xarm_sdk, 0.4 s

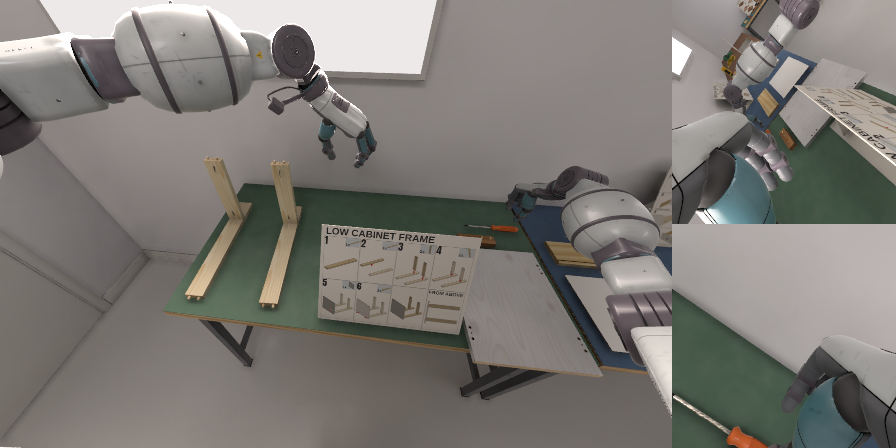R 827 -657 904, 0 1 -100, 100 -4 0, 24, tips 22 27 154, 22 88 155, 9 54 93. L 686 0 1213, 29 -1 -96, 19 98 5, 50, tips 22 -23 153, 34 -93 154, 9 -94 154. Base. Head 2 46. Camera 125 3 1538, 70 3 -72, 4 -100 0
right.set_servo_cartesian([827.2, -656.9, 904.3, -179.9, -0.3, 87.8])
right.set_gripper_position(169)
right.move_thumb(21.5, 27.1, 153.7)
right.move_index(22.5, 88.3, 154.6)
right.move_middle(8.6, 54.2, 92.9)
left.set_servo_cartesian([685.7, 0.0, 1212.5, 177.3, 16.8, 168.0])
left.set_gripper_position(355)
left.move_thumb(21.6, -23.3, 152.8)
left.move_index(33.6, -93.0, 154.5)
left.move_middle(9.0, -93.6, 154.2)
base.move(0.0, 0.0, 0.0)
head.move(2.1, 45.9)

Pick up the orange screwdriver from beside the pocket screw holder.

right.set_servo_cartesian([824.2, -655.9, 877.1, -179.9, -0.3, 84.8])
right.set_gripper_position(167)
right.move_thumb(21.6, 27.2, 153.7)
right.move_index(22.3, 88.9, 154.7)
right.move_middle(8.5, 54.1, 93.6)
left.set_servo_cartesian([685.7, -0.2, 1212.2, 177.3, 16.7, 168.0])
left.move_thumb(21.8, -23.0, 152.7)
left.move_index(33.5, -93.4, 154.4)
left.move_middle(9.0, -93.9, 154.0)
base.move(-0.1, 0.1, 0.0)
